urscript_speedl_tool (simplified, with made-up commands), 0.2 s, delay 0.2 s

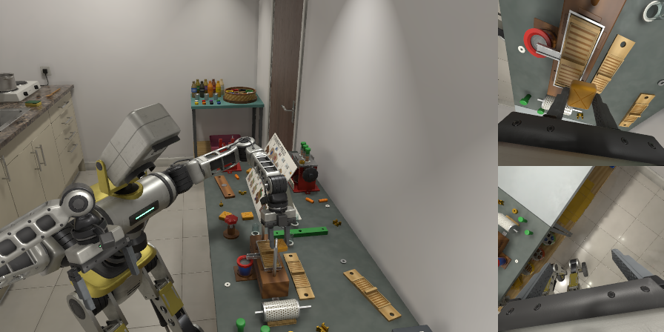R -288 581 594, 25 96 -15, -52 0 -85, 110. L 118 765 992, 7 97 -24, 96 0 29, 43. Base. Camera 911, 1 43 90, 100 -2 0

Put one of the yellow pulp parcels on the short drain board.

right: speedl(in_tool([0.000, 0.000, 0.000, 0.00, 0.00, 0.00]), a=5)
right: rq_move(0)
left: speedl(in_tool([0.005, -0.037, 0.031, 0.01, -0.01, 0.11]), a=5)
left: rq_move(159)
set_base([0.000, 0.000, 0.00])
